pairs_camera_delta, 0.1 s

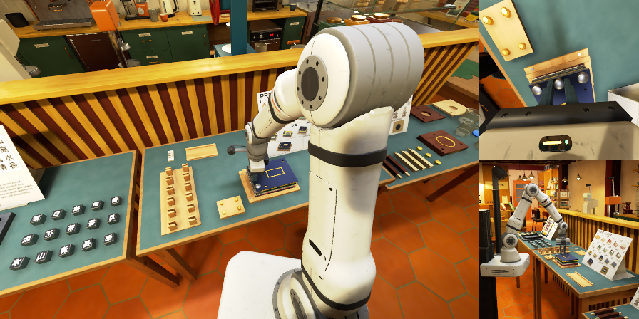R 58 63 744, 0 65 76, -7 -75 65, 20. Base. Head 9 49. Camera 667, 0 -66 -75

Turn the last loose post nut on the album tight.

position x=+0 y=+0 z=+0 rotation rx=+0.0 ry=+11.2 rz=+12.8 grip=-19 | head pan=-0.1 tilt=+0.0
